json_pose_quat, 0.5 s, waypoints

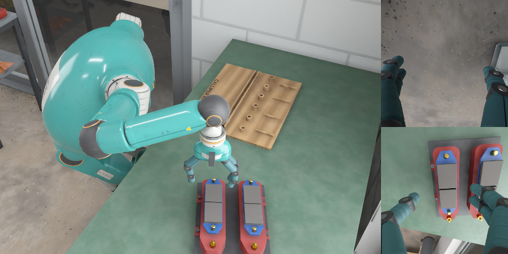R 308 -581 1001, 1 1 -100, 99 -16 1, 83, tips 0 -51 146, 12 49 147, -12 50 147. L 85 353 217, 0 0 -100, 0 -100 0, 126, tips 0 75 145, 12 -74 147, -12 -74 147. Base. Camera 191 -1252 1812, 7 73 -68, 100 -10 0
{"right": {"position": [0.308, -0.581, 1.001], "rotation": [0.001, -0.761, -0.649, -0.010], "gripper": 0.083, "thumb": [0.000, -0.051, 0.146], "index": [0.012, 0.049, 0.147], "middle": [-0.012, 0.050, 0.147]}, "left": {"position": [0.085, 0.353, 0.217], "rotation": [0.002, -1.000, 0.000, 0.001], "gripper": 0.126, "thumb": [0.000, 0.075, 0.145], "index": [0.012, -0.074, 0.147], "middle": [-0.012, -0.074, 0.147]}, "base": [0.000, 0.000, 0.000]}

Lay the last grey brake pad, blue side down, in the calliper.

{"right": {"position": [0.297, -0.538, 1.080], "rotation": [0.004, -0.761, -0.649, -0.012], "gripper": 0.085, "thumb": [0.000, -0.052, 0.146], "index": [0.012, 0.050, 0.147]}, "left": {"position": [0.085, 0.354, 0.217]}}
